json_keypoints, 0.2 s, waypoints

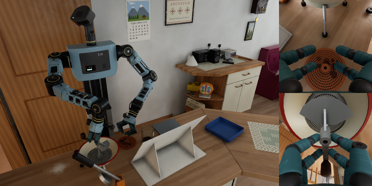R 547 -135 1100, -13 -25 -96, 88 -47 0, 17, tips 19 -17 130, 19 16 130, -19 13 129, -19 -12 129. L 440 55 983, 39 -64 -66, -85 -52 0, 32, tips 19 25 109, 19 -24 109, -19 -24 109, -19 25 109. Base. Camera 1368 -198 1765, -83 34 -45, 40 92 -4
{"right": {"points": [563.5, -105.2, 1214.8, 531.3, -126.3, 1099.7, 563.5, -143.5, 1099.6], "thumb": [18.6, -16.6, 130.0], "index": [18.6, 16.1, 129.7], "middle": [-18.6, 12.6, 129.1], "ring": [-18.6, -12.3, 129.1]}, "left": {"points": [393.6, 131.7, 1062.5, 418.2, 41.5, 982.9, 462.8, 68.7, 983.0], "thumb": [18.6, 24.6, 108.8], "index": [18.6, -23.8, 109.4], "middle": [-18.6, -24.5, 109.3], "ring": [-18.6, 24.6, 108.8]}, "base": [0.0, 0.0, 0.000]}

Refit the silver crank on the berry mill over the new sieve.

{"right": {"points": [563.1, -106.5, 1212.9, 537.8, -131.0, 1097.6, 557.2, -141.3, 1097.7], "thumb": [18.5, -5.9, 125.9], "index": [18.6, -1.3, 122.3], "middle": [-18.6, -2.3, 122.2], "ring": [-18.6, 2.6, 122.1]}, "left": {"points": [392.1, 132.2, 1059.9, 416.5, 42.1, 980.2, 461.1, 69.1, 980.3], "thumb": [18.6, 24.7, 108.8], "index": [18.6, -24.3, 108.7], "middle": [-18.6, -24.8, 109.4], "ring": [-18.6, 24.1, 108.8]}, "base": [0.0, 0.1, 0.000]}
